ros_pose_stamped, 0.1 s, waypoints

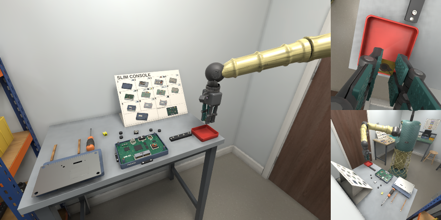R 584 -548 96, 0 0 -100, 89 -45 0, 21. Base. Camera 329 110 472, 57 -70 -44, -77 -63 1
pose: {position: {x: 0.5837, y: -0.5477, z: 0.0964}, orientation: {x: 0.851, y: 0.525, z: 0.001, w: 0.001}}
gripper: {position: 0.0209}
base: {forward: 0.0000, left: 0.0000, turn_left: 0.000}

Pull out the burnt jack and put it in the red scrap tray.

pose: {position: {x: 0.5817, y: -0.5524, z: 0.0931}, orientation: {x: 0.851, y: 0.525, z: -0.003, w: 0.003}}
gripper: {position: 0.0000}
